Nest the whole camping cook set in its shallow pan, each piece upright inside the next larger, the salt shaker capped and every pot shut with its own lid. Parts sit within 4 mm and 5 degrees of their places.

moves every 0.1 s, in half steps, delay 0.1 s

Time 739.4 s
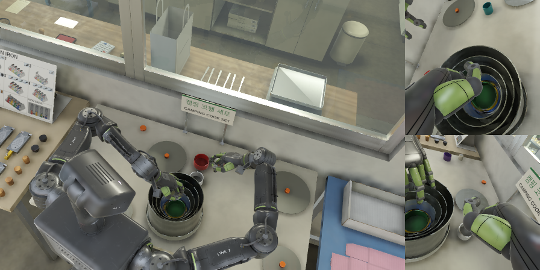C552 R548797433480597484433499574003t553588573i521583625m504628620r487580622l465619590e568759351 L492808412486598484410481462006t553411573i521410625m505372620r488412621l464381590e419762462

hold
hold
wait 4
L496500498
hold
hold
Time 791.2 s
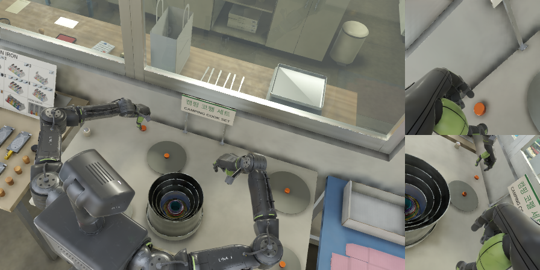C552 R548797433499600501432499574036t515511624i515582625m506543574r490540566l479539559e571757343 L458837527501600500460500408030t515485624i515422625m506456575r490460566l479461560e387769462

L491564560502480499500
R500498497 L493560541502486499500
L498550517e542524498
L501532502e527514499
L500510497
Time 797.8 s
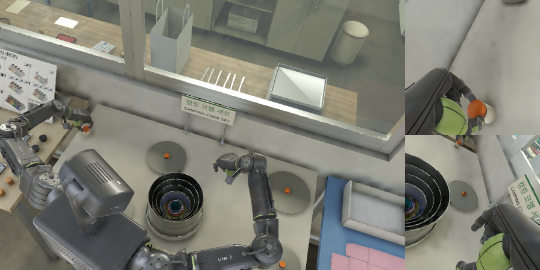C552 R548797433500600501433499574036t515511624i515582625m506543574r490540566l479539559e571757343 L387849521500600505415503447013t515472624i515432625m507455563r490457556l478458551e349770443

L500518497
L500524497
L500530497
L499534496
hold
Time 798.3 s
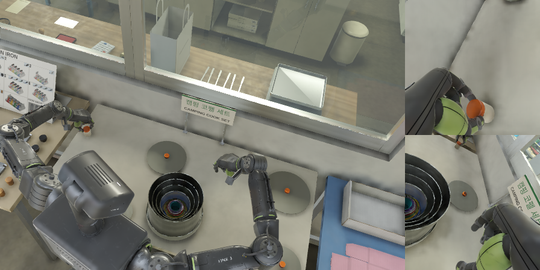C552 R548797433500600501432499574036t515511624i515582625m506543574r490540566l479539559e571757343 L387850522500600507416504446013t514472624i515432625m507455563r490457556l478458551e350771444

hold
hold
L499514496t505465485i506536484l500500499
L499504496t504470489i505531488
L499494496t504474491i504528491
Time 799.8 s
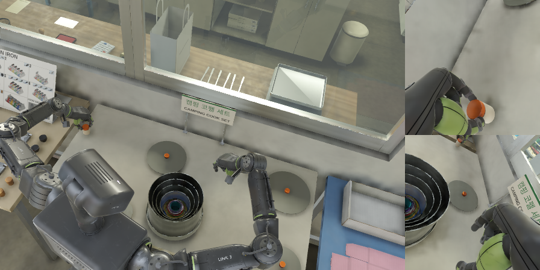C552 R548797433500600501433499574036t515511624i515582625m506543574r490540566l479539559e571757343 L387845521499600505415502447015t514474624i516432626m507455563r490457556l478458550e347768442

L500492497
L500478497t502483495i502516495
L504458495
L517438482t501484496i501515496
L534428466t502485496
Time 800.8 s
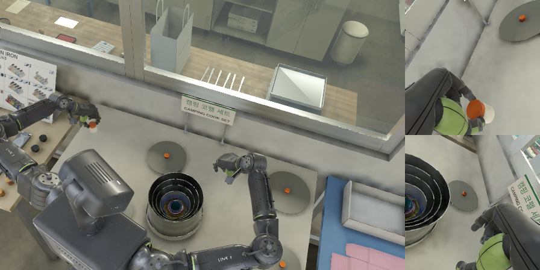C552 R548797433500600501433499574036t515511624i515582625m506543574r490540566l479539559e571757343 L406820505499600505415502447015t515474624i515432626m507455563r490457556l478458550e339760434

L574456430
L574458430500500500500
L576462428
L579464429
L579466429t500485496
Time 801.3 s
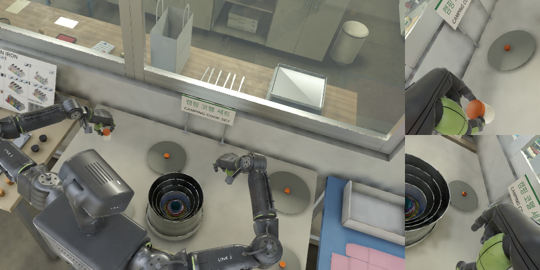C552 R548797433500600501433499574036t515511624i515582625m506543574r490540566l479539559e571757343 L427810487499600506415502447015t515474624i515432626m507455563r490457556l478458550e340760436

L576470428e531504537
L578472427e540504542
L578474427e552504548
L576478426498500501500
L579480426
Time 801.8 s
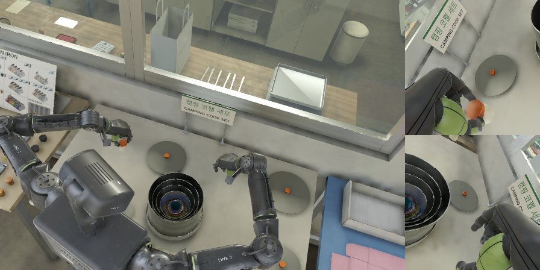C552 R548797433500600501433499574036t515511624i515582625m506543574r490540566l479539559e571757343 L448803467500600505415502447015t514473624i515432626m507455563r490457556l478458550e352761447

L579482426501500502500
L579486426
L579490426
L579494426
L579500426
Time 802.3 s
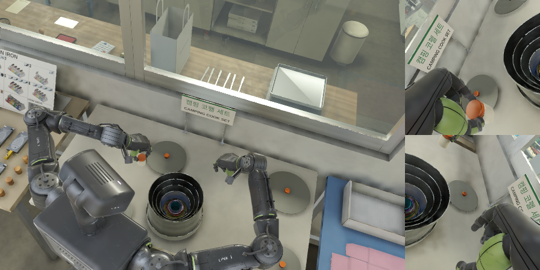C552 R548797433500600501433499574036t515511624i515582625m506543574r490540566l479539559e571757343 L471801448499600505415502447015t514473624i515432626m507455563r490457556l478458550e380763461

L579506426502498499500e633502521
L579512426
L576524428
L573536431
L565552440
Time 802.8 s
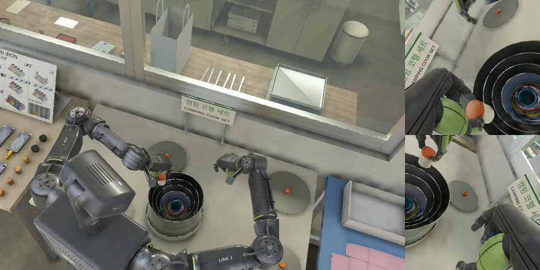C552 R548797433500600501433499574036t515511624i515582625m506543574r490540566l479539559e571757343 L493806429499600505416502446015t514473624i515432626m507455563r490457556l478458550e414767463

L555566447
L537574463e550542476
L518576478e522540483
L505562491502500499500
L498544497
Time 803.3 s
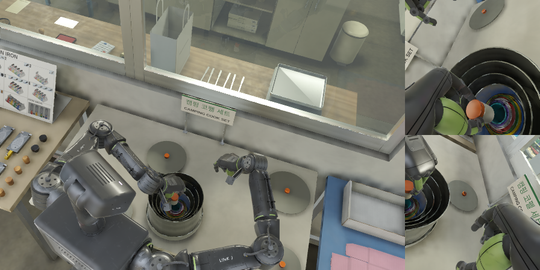C552 R548797433500600501433499574036t515511624i515582625m506543574r490540566l479539559e571757343 L502824420499600505416502446015t514473624i515432626m507455563r490457556l478458550e426776458

L497520500
hold
hold
hold
hold
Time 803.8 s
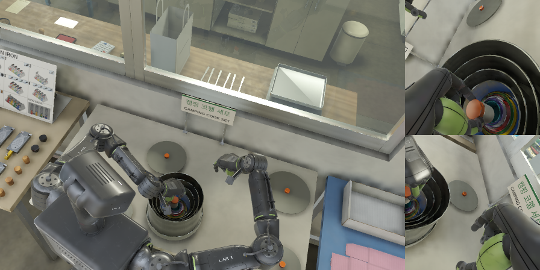C552 R548797433500600501433499574036t515511624i515582625m506543574r490540566l479539559e571757343 L502828420499600505416502446015t514473624i515432626m507455563r490457556l478458550e426780457

L496498501
L494498502
L494498502
hold
hold
L504504495502500499500
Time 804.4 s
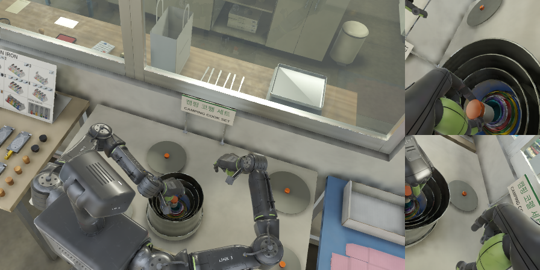C552 R548797433500600501433499574036t515511624i515582625m506543574r490540566l479539559e571757343 L502828420499600505416502446015t514473624i515432626m507455563r490457556l478458550e426780457

L508510491503500498500
L505518494502500496500
L502524499
L498530501
L496532501
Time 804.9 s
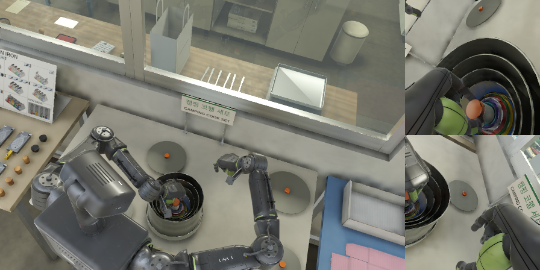C552 R548797433499600501433499574036t515511624i515582625m506543574r490540566l479539559e571757343 L503833419501600506416504446015t514473624i515432626m507455563r490457556l478458550e426784456

L497526500
L497516500
L497508500
hold
hold
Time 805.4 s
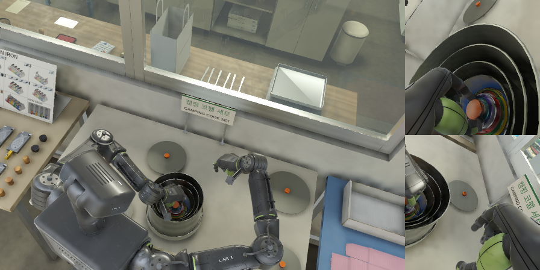C552 R548797433500600501433499574036t515511624i515582625m506543574r490540566l479539559e571757343 L503839419501600506416504446015t514473624i515432626m507455563r490457556l478458550e426787455

hold
L499496498t500493498i501508498
L499494498t501500500i500501500
L497492500t500502500i500498500
L497490500t500503500i500496500e502488503
L497484500t500508500i500491500m500501503r500501502l500501501
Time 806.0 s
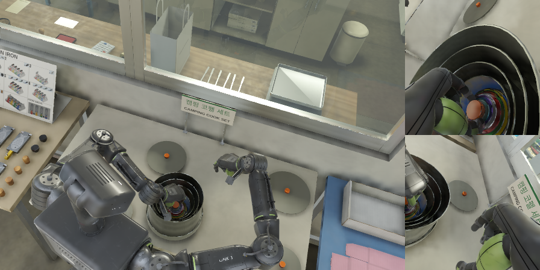C552 R548797433499600501433499574036t515511624i515582625m506543574r490540566l479539559e571757343 L503838419501600506416504446019t514476624i515430626m507455563r490457556l478458550e426785455

L497480500t501508500i500493500m500501506r500500504l501502505
L497486500t501505500i500496500r500501505l501501504
L497494500m500500506r500503505l501501506
Lm500500506r500503504
Li500501500r500502503l501501504
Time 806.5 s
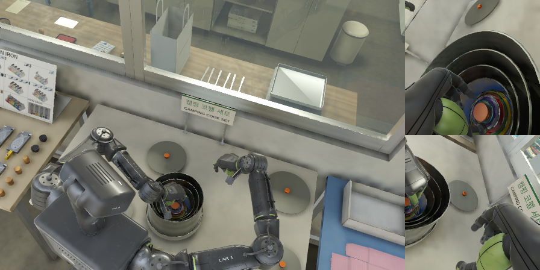C552 R548797433500600501433499574036t515511624i515582625m506543574r490540566l479539559e571757343 L503835419501600506416504446028t514483624i515423626m507457572r490460563l478460557e426784456

L497494500t501498500i501502500r500500503
L497478500t501490499i501510499m499500500l500500501
L494456502500504500500t500497500i500503500m499500501l500500501
L486436508500514500500t501489498i501511498m500500499r500499500l500500499
L477426516498524501500t500503500i500497500m500500501r500500501l501500500e461442528
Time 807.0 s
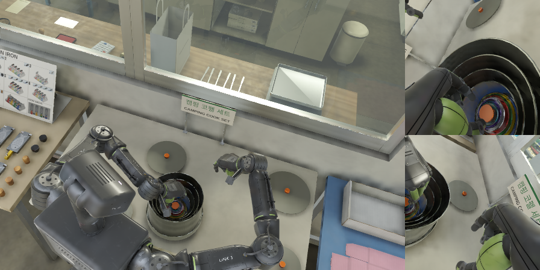C552 R548797433499600501433499574036t515511624i515582625m506543574r490540566l479539559e571757343 L502827420501600507413504450018t515477624i515430625m506457574r490460565l479461559e425779458

L469432519498530501500
L463446518497534500500i499494501l500500501
L459460516497536500500
L458468515498536501500
L459474512498536501500
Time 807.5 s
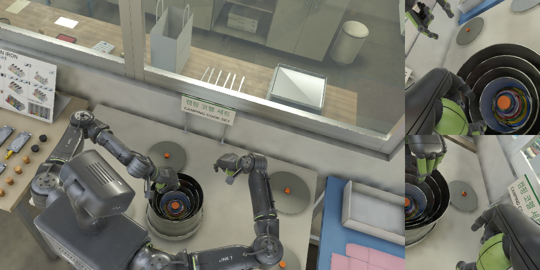C552 R548797433500600501433499574036t515511624i515582625m506543574r490540566l479539559e571757343 L493813425503600505402504480024t515480624i515426626m506457574r490460566l479461560e406768464

L458478507497536502500
L456482506498536501500
L454486503497536500500
L451490502497536500500e435484492
L450492501498536501500e444482490
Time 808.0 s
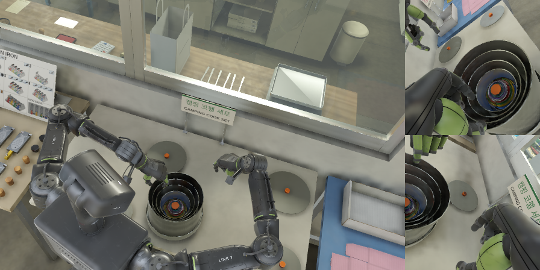C552 R548797433499600501433499574036t515511624i515582625m506543574r490540566l479539559e571757343 L481809427504600502401503514024t515480624i515426626m506457574r490460566l479461560e388763463

L450496498498536501500
L451500495498536501500
L449504494498536501500
L447508490498536501500
L446512489498536501500
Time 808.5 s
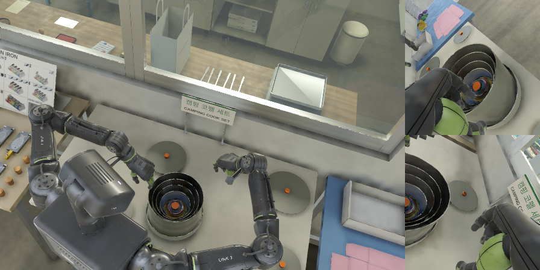C552 R548797433500600501433499574036t515511624i515582625m506543574r490540566l479539559e571757343 L468810426503600501411503545024t515480624i515426626m506457574r490460566l479461560e374762459

L445518487500538503500
L442526484500538503500
L441534483498536501500
L440548481498536501500
L440562478501534502500
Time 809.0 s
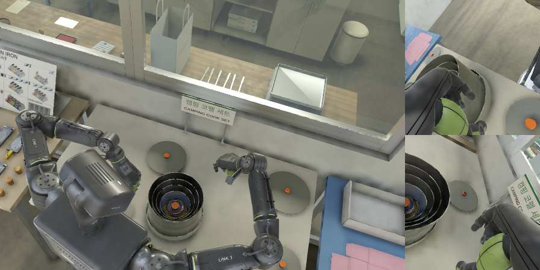C552 R548797433500600501433499574036t515511624i515582625m506543574r490540566l479539559e571757343 L452819421502600499431502573024t515480624i515426626m506457574r490460566l479461560e364766455

L448576479501530502500e483518488
L460588481500524500500
L473594488500516500500
L485590491500508500500
L494570495
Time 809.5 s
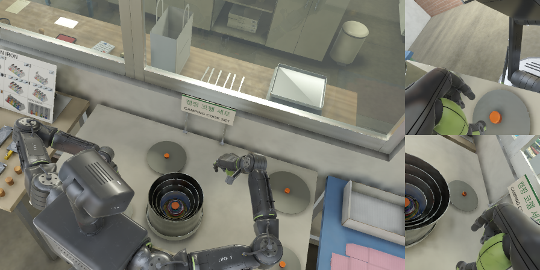C552 R548797433500600501433499574036t515511624i515582625m506543574r490540566l479539559e571757343 L442843417501600499446501584024t515480624i515426626m506457574r490460566l479461560e362774452

L498546497
L499522498
L499506498
hold
hold
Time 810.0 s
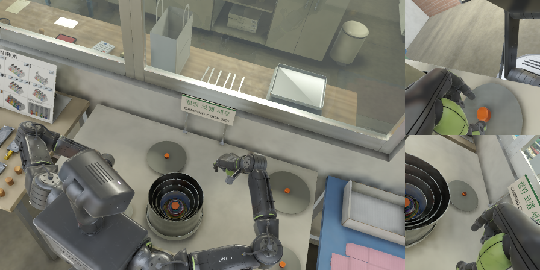C552 R548797433500600501433499574036t515511624i515582625m506543574r490540566l479539559e571757343 L442850417501600499446501584024t515480624i515426626m506457574r490460566l479461560e363776452

hold
hold
L502498499
L503498498
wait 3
L496508501503500500500
L492520503
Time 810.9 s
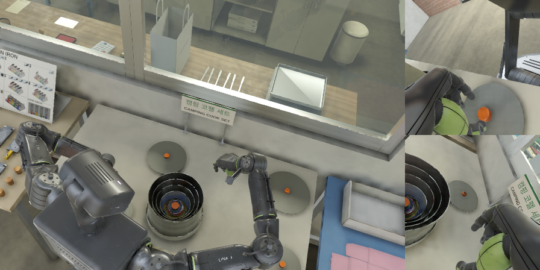C552 R548797433500600501433499574036t515511624i515582625m506543574r490540566l479539559e571757343 L443850417501600500446501584024t515480624i515426626m506457574r490460566l479461560e363777452

L494524502
L497522500
L500514497
L500504497
hold
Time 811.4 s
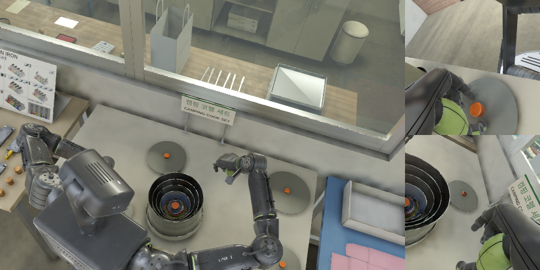C552 R548797433500600501433499574036t515511624i515582625m506543574r490540566l479539559e571757343 L442855418501600500446500584023t515480624i515427625m506457574r490460566l479461560e364779452

hold
Lt500488500i500512500
hold
Lt500489500i500509499
Lt500498499i501505498m500500499r500500499l500500499
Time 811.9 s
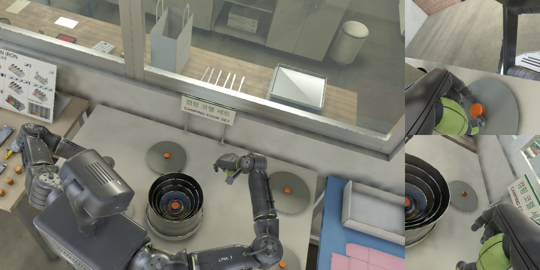C552 R548797433500600501433499574036t515511624i515582625m506543574r490540566l479539559e571757343 L442855418501600500446500584011t515472625i515436626m506457574r490460566l479461560e364779452

Lt501493497i502508497m500500497r500500497l500500497
Lt501489496i502512496l501500497
L499490498m500500497r500500497
L499470498m500500497r500500497l501499498e498482504
L499444498i502511497m500500497r500500497l501500498
L499422498t501489498m500500497r500500497l500500498
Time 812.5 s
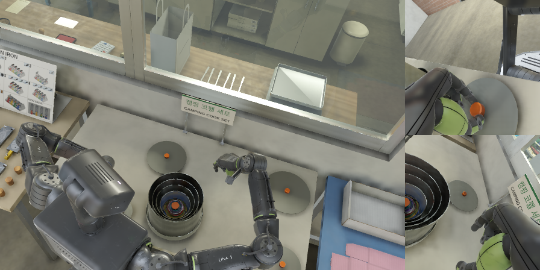C552 R548797433500600501433499574036t515511624i515582625m506543574r490540566l479539559e571757343 L442851418501600501446500584009t515471623i516437625m506456570r490460562l479460556e363775452

L499406498i501512497m500500497r500500497l500500498
L502396499
L512394499501494502500t501487496i501513496m500500497r500499497l500499498
L527396499501486502500
L546406500500478500500m500500497l500499498e529468521
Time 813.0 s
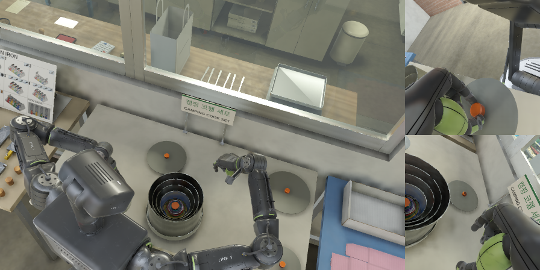C552 R548797433500600501433499574036t515511624i515582625m506543574r490540566l479539559e571757343 L444825418501600501444499583009t515471624i515438625m506456566r491460558l479460553e361766453

L561420501500470500500m500499498r499499499e546468527
L570438499500466500500
L574452501500464500500
L574464501500462500500m500499499r500498499l500499499
L574474501500462500500
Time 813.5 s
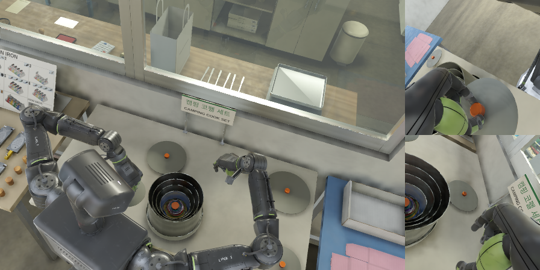C552 R548797433500600501433499574036t515511624i515582625m506543574r490540566l479539559e571757343 L462807419500600501422500563009t515470624i515437625m506455563r490459557l478459551e376759460

L573484499502462499500
L572492502502462499500
L572498502500462497500
L572504502500462497500
L571512500502462499500
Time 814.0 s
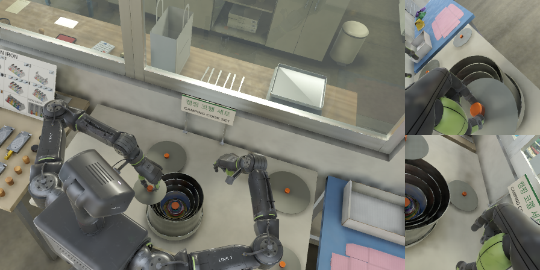C552 R548797433500600501433499574036t515511624i515582625m506543574r490540566l479539559e571757343 L482804420501600501405500532010t515470624i515437625m506455562r490457556l478458550e395757464

L571520500502462499500
Re501500504 L570538502500464497500e576518497
L565558503500466497500
L548574500500474500500
L524582499500486500500
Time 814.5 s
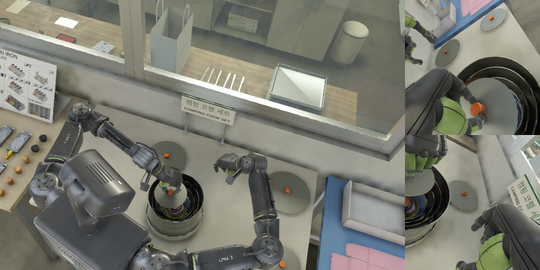C552 R548797433500600501433499574036t515511624i515582625m506543574r490540566l479539559e571757343 L502815420501600501400501500010t515470624i515437625m506455562r490457556l478458550e415764463

L506574501
L496556501
L494532499
hold
L497502500
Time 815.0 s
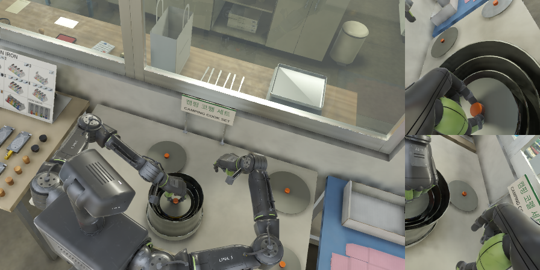C552 R548797433500600501432499574036t515511624i515582625m506543574r490540566l479539559e571757342 L503830420501600501400501496010t515470624i515437625m506455562r490457556l478458550e416773462

hold
L497498500
hold
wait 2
L494496499
hold
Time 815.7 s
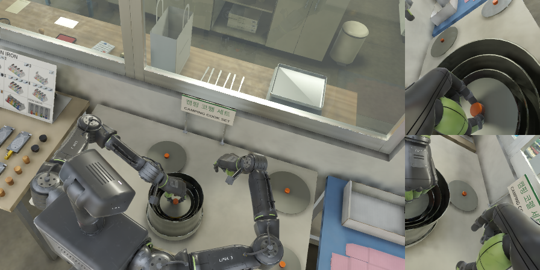C552 R548797433499600501433499574036t515511624i515582625m506543574r490540566l479539559e571757342 L503830420501600501400501496010t515470624i515437625m506455562r490457556l478458550e415773462

L497498500
hold
hold
L499504498499500498500
L499512498496498498500
L499516498
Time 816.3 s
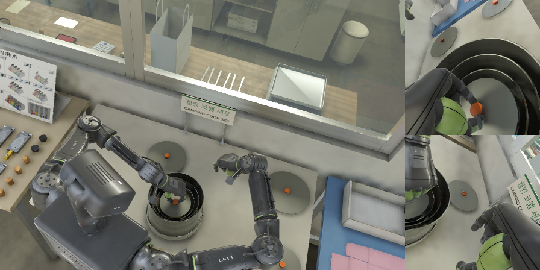C552 R548797433499600501433499574036t515511624i515582625m506543574r490540566l479539559e571757343 L503832420501600499400501496010t515470624i515437625m506455562r490457556l478458550e415775461

L497516500499500498500
L497508500
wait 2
Lt500494498i501506498
L499498498t500499500i500501500
L499494498t500502500i500498500
L497490500t500504500i500496500e502488503
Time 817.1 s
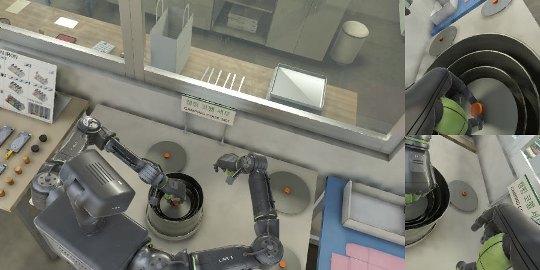C552 R548797433500600501433499574036t515511624i515582625m506543574r490540566l479539559e571757343 L504834420502600499400502496011t515472624i515437625m506455562r490457556l478458550e415776461

L497484500t500506500i500493500m500500502r500501502l500501501
L497480500i500493500m500503504r500503503l501502505
L497484500i500496500m500502507r500502506l500501504
L497494500m500502508r500501504l500500504
Lm500500506l500501504
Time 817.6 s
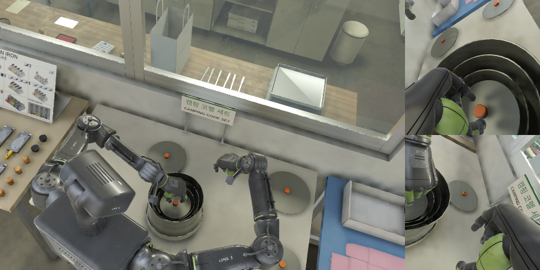C552 R548797433500600501433499574036t515511624i515582625m506543574r490540566l479539559e571757343 L504830420502600499400502496020t515478624i515429625m506457568r490460560l478460555e415773462

Lm500499504r500500502
Lm500500502r500500502l501501503
Lm500499502r500500502
R504502492500502500500t500505500i500495500 L496488501r500500502
R518508478502504499500 L491470507500498500500r500500502
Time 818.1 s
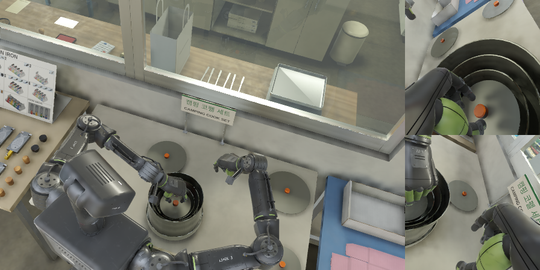C552 R548797433499600501433499574036t515512624i515582625m506543574r490540566l479539559e571757342 L504830420502600499400502496020t515478624i515429625m506457574r490460564l479461559e415773462

R536516462502508499500t500505500i500495500e508504458 L480452520500494500500r500500502
R551526445500512500500t500504500i500495500e509506443 L467440536500488500500
R561532435500514500500t500504500e507510434 L455438550500484500500
R564536433499516498500i500497500 L447442559501482502500
R564534433499516498500t501516497i502484497m500500498r500501498l500501499 L442444565501480502500
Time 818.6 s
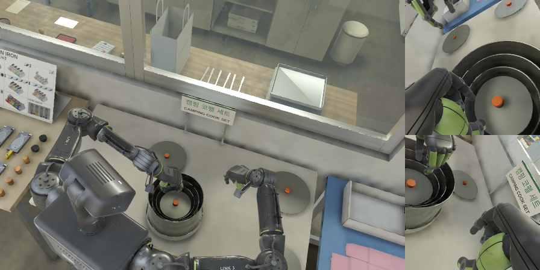C552 R562804420500600501440499580025t515519624i515574625m506543574r490540566l479539559e573759325 L496817430502600499401502486021t515478624i515429625m506456574r490460566l479461559e402763464

R566536431500516500500t500505499i500494499m500500499r500501500l500501500 L441448568500478500500
R566538431500514500500t499498501i499504501m500500501r500500501l500500501 L443454570498478501500
R567538433500514500500 L441456571498478501500e425470488
R565538434500516500500 L440458569500480500500
R564540433500516500500t500498500 L442460565501480502500
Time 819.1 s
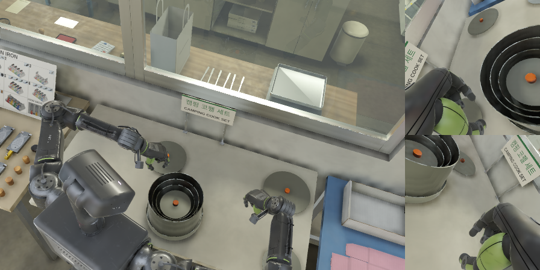C552 R580815402500600501453499588022t515521625i515573626m506543575r490540566l479539560e571762309 L480804449502600499406501466021t515478624i515429625m506456574r490460566l479461559e381756462

R564540433499514498500 L452468555501482502500
R565540434499514498500 L465478543500488500500
R565542434500516500500 L478486527500492500500
R564546435500516500500
R562548437500514500500 L497498500
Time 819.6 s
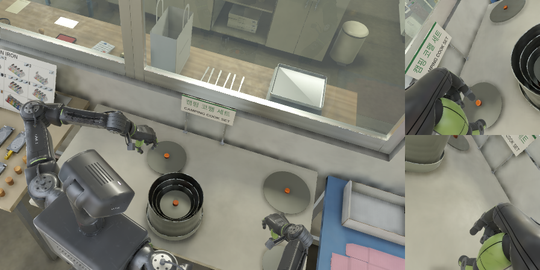C552 R599827384500600501466499594023t515520624i515574626m506543575r490540566l479539560e569764301 L470798461501600500411501455021t515478624i515429625m506456574r490460566l479461559e372755459

R561550438499514498500e498506497
R556554441499512498500e503508508
R549560449502510499500
R533558464502508499500
R514548482
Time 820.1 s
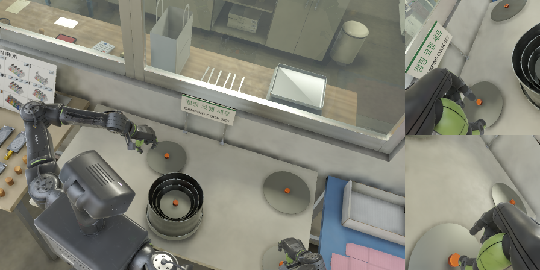C552 R614843369500600501477499597023t515520624i515574626m506543575r490540566l479539560e569768303 L471798460501600500411501455021t515478624i515429625m506456574r490460566l479461559e372755459

R502532496499502498500
hold
hold
hold
hold
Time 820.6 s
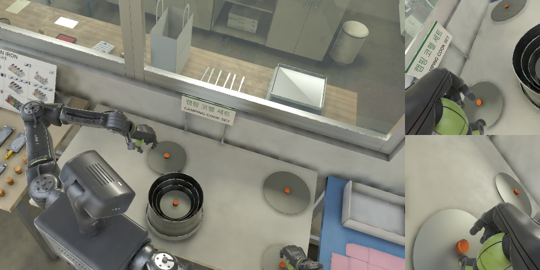C552 R616849367500600501478499598023t515520624i515574626m506543575r490540566l479539560e569770304 L471798460501600500411501455021t515478624i515429625m506456574r490460566l479461559e372755459

L497498500
hold
R496496501
hold
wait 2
R498508501
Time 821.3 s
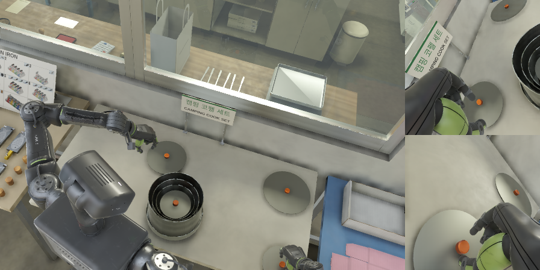C552 R615849368500600501478499598023t515520624i515574626m506543575r490540566l479539560e569770304 L471798460501600500411501455021t515478624i515429625m506456574r490460566l479461559e372755459

R498520501
R498524501
R497522500
R497512500
hold
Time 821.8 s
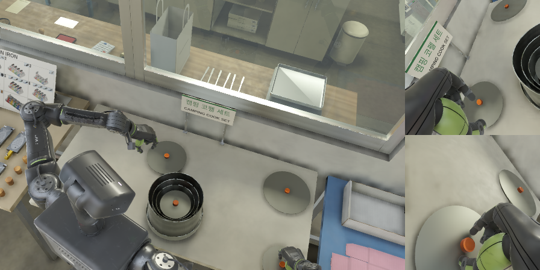C552 R616854368500600501479499598023t515520624i515573626m506543575r490540566l479539560e569773306 L470798461501600500411501455021t515478624i515429625m506456574r490460566l479461559e372755459

hold
hold
Rt500506500i500493500
Rt500513500i500487500
Rt500510500i500490500
Rt500506499i501491498m500500499r500500499l500500499
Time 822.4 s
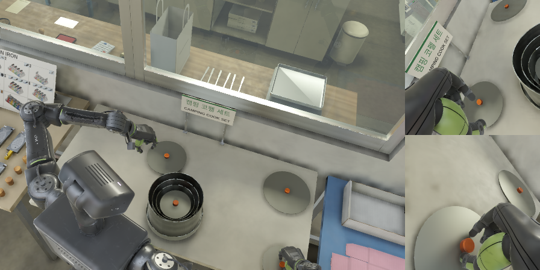C552 R616854368501600502479499598012t515528625i515565626m506543575r490540566l479539560e569773306 L470798461501600500411501455021t515478624i515429625m506456574r490460566l479461559e372755459

Rt501510497i502490496m500500497r500500497l501500497
Rt501513496i502488496
R497498500i502488496m500500497r500500497l501500497
R497486500t501513496i502487496m500500497r500500497l501500497
R496472501m500500497r500500497
